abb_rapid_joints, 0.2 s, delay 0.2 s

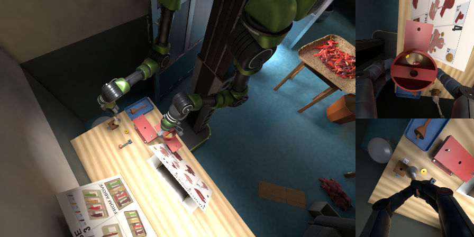R joints -16 9 93 -31 -84 -115, 550 -132 1011, 0 9 -100, -64 76 7, 0, tips 0 -6 144, 12 1 144, -12 9 147. L joints -12 -22 139 -10 -78 -166, 365 180 1103, 0 0 -100, 100 6 0, 73, tips 0 45 145, 12 -45 147, -12 -45 147. Torso joints 824. Base. Camera 568 428 1963, -30 -30 -91, -81 59 8
T_ROB_R: MoveAbsJ [-16.1,9.1,93.4,-31.4,-84.3,-114.5], vmax, fine, tool0;
T_ROB_R: g_MoveTo 0.0;
T_ROB_R: Set_thumb [0.0,-5.7,143.8];
T_ROB_R: Set_index [11.5,0.9,143.6];
T_ROB_R: Set_middle [-11.5,9.1,146.6];
T_ROB_L: MoveAbsJ [-12.4,-22.1,139.2,-10.5,-78.1,-165.8], vmax, fine, tool0;
T_ROB_L: g_MoveTo 73.1;
T_ROB_L: Set_thumb [0.0,45.0,145.0];
T_ROB_L: Set_index [11.5,-45.2,146.6];
T_ROB_L: Set_middle [-11.5,-45.3,146.8];
Set_torso [824.1];
Set_base [0.0,0.0,0.0];

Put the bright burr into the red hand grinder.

T_ROB_R: MoveAbsJ [-26.0,5.0,102.2,-33.8,-93.6,-109.2], vmax, fine, tool0;
T_ROB_R: Set_thumb [0.0,7.9,137.3];
T_ROB_R: Set_index [11.5,-6.0,139.6];
T_ROB_R: Set_middle [-11.5,-8.8,137.7];
T_ROB_L: MoveAbsJ [-12.4,-22.0,139.3,-10.5,-78.3,-165.8], vmax, fine, tool0;
T_ROB_L: g_MoveTo 58.5;
T_ROB_L: Set_thumb [0.0,19.2,141.0];
T_ROB_L: Set_index [11.5,-24.3,144.6];
T_ROB_L: Set_middle [-11.5,-24.4,144.8];
